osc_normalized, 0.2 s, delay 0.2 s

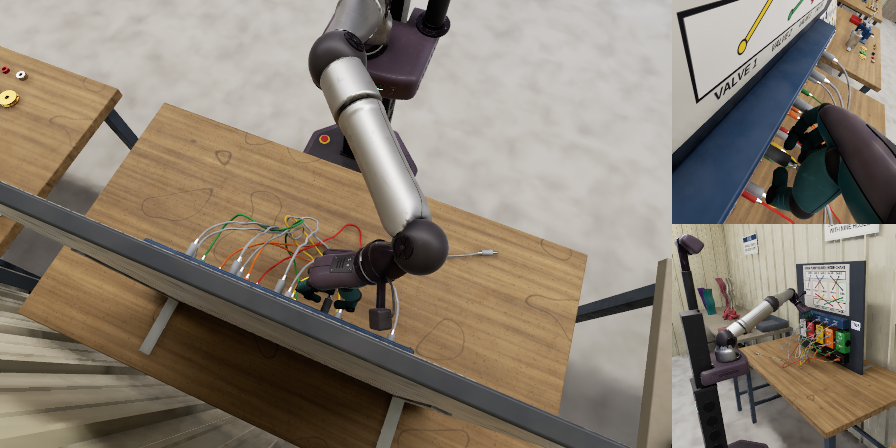R 727 191 297, 29 4 -96, 12 -99 0, 12, tips 18 27 106, 18 65 108, 7 44 65, -10 42 57, -23 42 51. Base. Camera 837 254 998, -34 -14 -93, -39 92 0

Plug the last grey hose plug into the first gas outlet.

[-0.059, 0.001, 0.099, -0.002, 0.002, 0.027, 0.72, 0.000, 0.000, 0.000, 0.000, 0.000, 0.000, -0.003, 0.004, 0.008, 0.000, -0.012, 0.013, 0.001, 0.001, 0.007, 0.000, 0.000, 0.000]
